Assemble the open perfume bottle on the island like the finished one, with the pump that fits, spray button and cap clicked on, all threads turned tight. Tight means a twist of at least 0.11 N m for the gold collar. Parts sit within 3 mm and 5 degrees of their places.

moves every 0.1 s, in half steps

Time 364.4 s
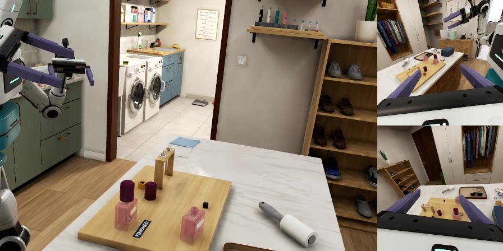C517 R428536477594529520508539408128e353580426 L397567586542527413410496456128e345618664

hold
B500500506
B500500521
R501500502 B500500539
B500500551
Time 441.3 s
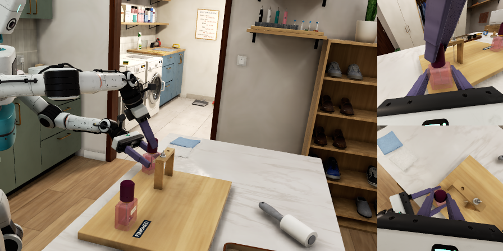C517 R478616565540590517540500408038e423548484 L482632561579529446444500417066e359616626

R498496498
R498494500
hold
hold
R498496500500500500524 L500500502500500500522
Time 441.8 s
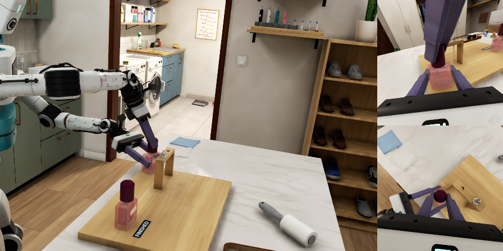C517 R478616565539590517540500408038e423548484 L482632561579529446444500417066e359616626

hold
hold
hold
hold
R500502498
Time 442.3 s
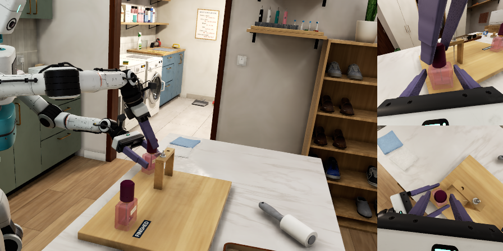C517 R478615565539590517540500408062e423547484 L483632562579529446444500417088e359616626

R500494498 L492498503
R500478500 L479494512
R496454500 L464488524
R490432497e492466497 L453480533500502500500
R473418487 L444468544
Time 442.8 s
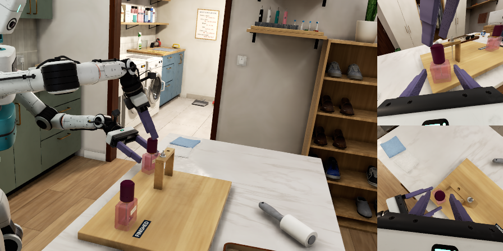C517 R477606564539590517539500408062e422543483 L476629566579529446444500417088e353620631

R447418477 L435456555500502500500
R431428469 L428446563500502500500
R422442464 L426440566500504500500
R435468468 L436446559
R458498480e486494477 L454460541
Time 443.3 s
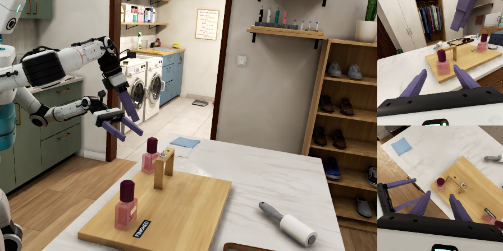C517 R459588556540590517540500408062e415537472 L456614584578529445442500418088e340623648

R481512490 L476480522500502500500
R494510497 L493492509
hold
hold
hold
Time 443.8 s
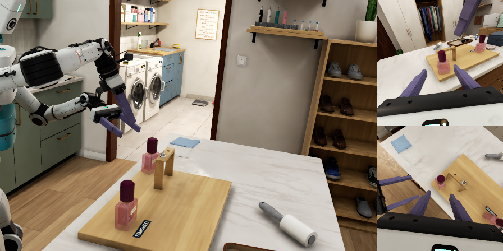C517 R458590555539590517539500408062e414537471 L454612585578529444442500419088e338623651

hold
hold
hold
hold
hold
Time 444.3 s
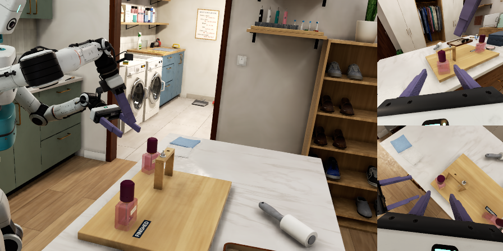C517 R458590555539590517539500408062e415537471 L454612585578529444442500419088e338623651

done
